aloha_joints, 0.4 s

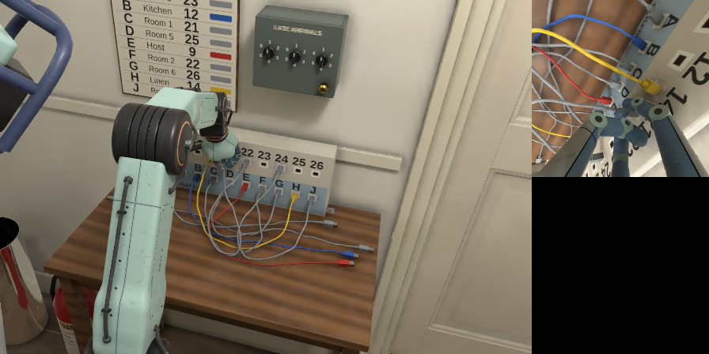R joints -5 11 91 -6 39 10, 600 38 142, 45 -1 -89, 89 -1 45, 15, tips 0 26 108, 10 6 147, -8 5 148. Torso joints 83. Base. Camera -409 -289 843, 80 17 -57, 24 -97 6
[-0.091, 0.188, 1.580, -0.112, 0.681, 0.168, 0.11, 0.000, 0.026, 0.108, 0.010, 0.006, 0.147, -0.008, 0.005, 0.148, 0.083, 0.000, 0.000, 0.000]

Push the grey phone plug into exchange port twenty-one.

[-0.091, 0.190, 1.575, -0.113, 0.678, 0.167, 0.19, 0.000, 0.026, 0.109, 0.019, 0.009, 0.145, -0.016, 0.010, 0.146, 0.083, 0.000, 0.000, 0.000]
